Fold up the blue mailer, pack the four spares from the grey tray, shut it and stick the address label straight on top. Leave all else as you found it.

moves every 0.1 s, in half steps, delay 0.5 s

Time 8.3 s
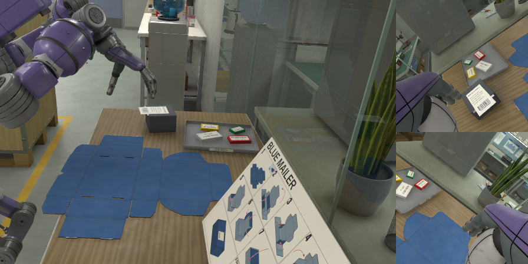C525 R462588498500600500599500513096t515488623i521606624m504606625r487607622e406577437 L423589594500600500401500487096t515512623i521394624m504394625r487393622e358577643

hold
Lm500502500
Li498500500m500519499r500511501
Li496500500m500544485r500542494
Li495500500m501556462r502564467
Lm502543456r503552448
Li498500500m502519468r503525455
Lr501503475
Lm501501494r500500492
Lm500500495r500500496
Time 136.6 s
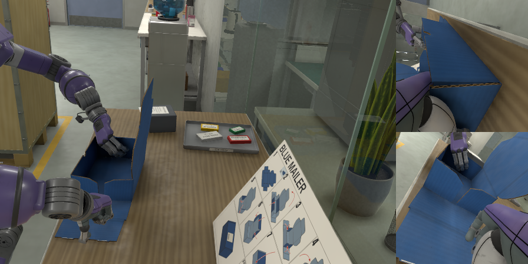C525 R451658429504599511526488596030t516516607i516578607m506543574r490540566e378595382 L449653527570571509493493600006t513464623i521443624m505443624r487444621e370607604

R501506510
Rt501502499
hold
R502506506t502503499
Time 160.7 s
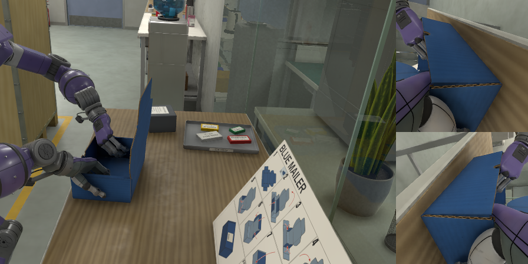C525 R447653467569571488510507599009t513534623i521558624m504557624r487556621e376607386 L449653527570571509494493600006t513464623i521443624m505443624r488443622e370607604

R499494498513486503500t506534484i500489496m501493498r501496498
R499492498515486502500r500497499
R501492498515488500500
R502496499510490499500i499489495m500493497
Rt504533483r500497499
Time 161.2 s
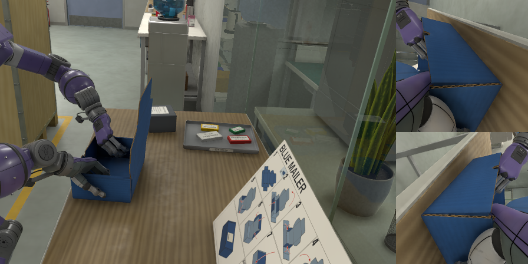C525 R447653467569572490508506599005t513535623i520554622m504555623r487556621e375605385 L449653527570571509494493600006t513464623i521443624m505443624r488443622e370607604

hold
Rr500496499
Rt504532484
R498506501501498496500t503528487i499492496m500495497
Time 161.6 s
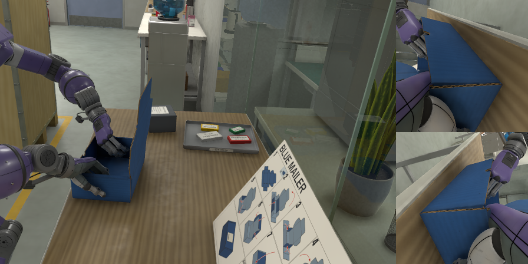C525 R447652466567574500502498600004t514536623i521554623m505555624r488555621e375601383 L449653527570571509494493600006t513464623i521443624m505443624r488443622e370607604

R499512502496502493500t502524490i499494497m500496498
R497516503493506490500t501522491i499495498r501497499
R497520505490508488500t501520492i500496498m500497498
R497526505487512489500t501519493i500497499
R500528506483514492500t504518493i500496498r500497499
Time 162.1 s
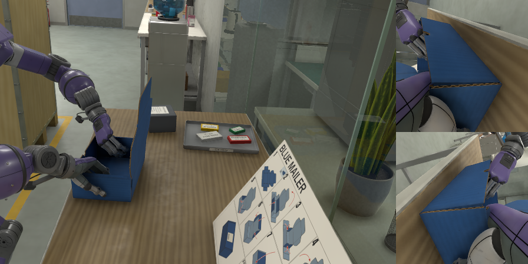C525 R447652466567575501501498600004t514536623i521554623m504555624r487555621e375601383 L449653527570571509493493600006t513464623i521443624m505443624r488443622e370607604

R499528502494506493500t504517494m500497499r500498499
R498526501507494494500
R498528501503498495500i500497499 Lr500502499
R499528502490508494500t504517494
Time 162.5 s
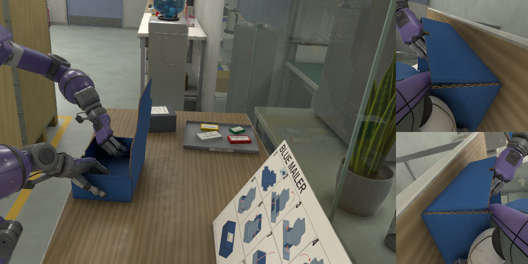C525 R447653466569572494506503600005t513535623i520555623m504555624r488555622e375604384 L449653527570571509493493600006t513464623i521443624m505443624r488443622e370607604

R499526502
R499520502500500494500
R499518502503498495500
hold
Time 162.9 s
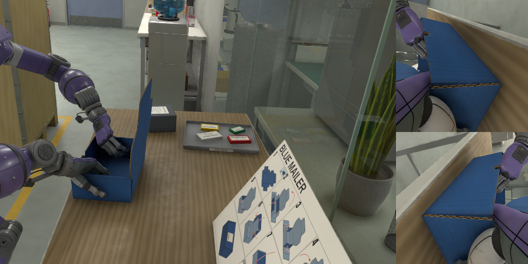C525 R447653467570571490509506599005t512534624i521554623m504555624r488555621e375606385 L449653527570571509493493600006t513464623i521443624m505443624r488443622e370607603

hold
hold
R501514502497502497500t504515495m501498499 L499516502501500498500t503491497
R501510502t502507499i500499500m500499500r500499500 L497512503504500499500t501496499i500501500m500501500r500501500
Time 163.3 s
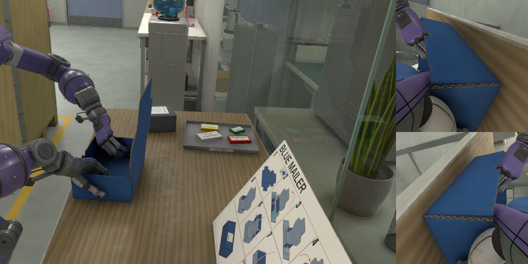C525 R447653467570571488510507599005t512535623i521555623m504555624r488555621e375607386 L449653527570571509494493600006t513464623i521443624m505443624r488443622e370607604

R501506502497502497500t500499500i500501500m499500500r500501500 L498506501t500501500i500499500m500499500r500499500
R501502502t500499500m499501500 L498502501
R501498502t500498500i500502500m500502500r500502500 L498498501t501502500i500498500m500498500r500498500
R501496502t500498500i500502500m500502500r500502500 L498496501t501502500i500498500m500497500r500497500
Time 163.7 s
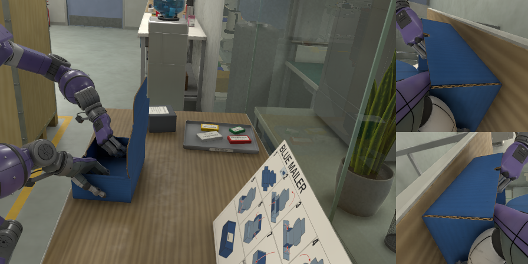C525 R447653467570571488510507599005t512535623i521555623m504555624r488555621e375607386 L449653527570571509494493600006t513464623i521443624m505443624r488443622e371606604

R500496500t500496500i500504500m500504500r500504500 L500496500t500504500i500496500m500496500r500496500
R500492500499502502500t502490500i500512501m500512500r500512500 L500492500501500502500t501512501i500489501m500488501r500487500
R499476498501500518500t503483500i500518502m501517500r500518500 L498474501499500517500t502520501i500483502m500484501r500482500
R499454496504500536500t504479500i500518502m501517501r500514500 L499454502498500536500t502522500i500484501m500484500
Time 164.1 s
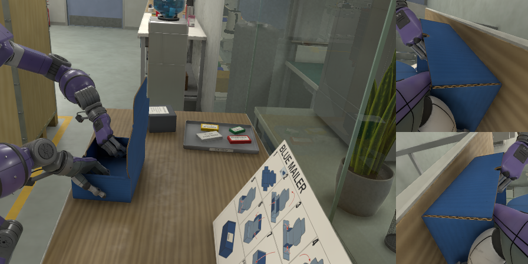C525 R447653467570571487510508599008t512533624i521556623m503556624r488556621e375607386 L449653527569571510494492599009t513466623i521442624m505442625r488442622e371606604

R498436494505498553500t503482500i500511501m500512501r500512500 L497436505498502552500t502518499r500490500
R498424492507498562500t501495500m500506501 L498424507497504563500t500505500
R498428484511498568500t499503500 L501428516492502569500t500496501i500498500
R501442473513500569500t499507501i500501500 L504444528489500570500t499493501
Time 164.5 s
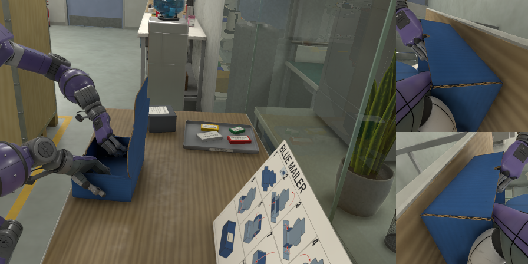C525 R447651467569571487510508599024t513526624i521564624m503564624r487564622e377605386 L449652527569572510494492599025t514474624i521434625m505434625r488434622e371604604

R505462465514502558500r500501500 L505464534488498560500
R505478467513502546500 L507478531490498546500e529484479
R502492479508502527500t500501500 L504492520495498526500
hold
